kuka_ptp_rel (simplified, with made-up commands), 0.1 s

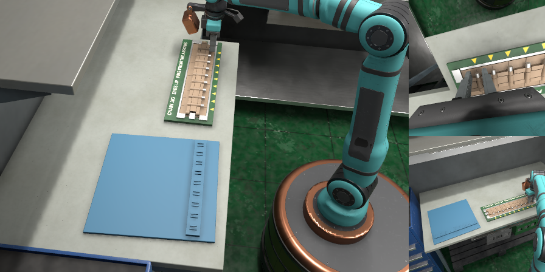R joints 41 5 98 0 77 -33, 542 -424 41, -1 0 -100, 15 99 0, 23. Camera 684 813 896, -7 -68 -73, -100 6 5

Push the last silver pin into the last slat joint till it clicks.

PTP_REL {A1 -0.85, A2 -0.39, A3 -1.41, A4 0.01, A5 1.80, A6 0.84}
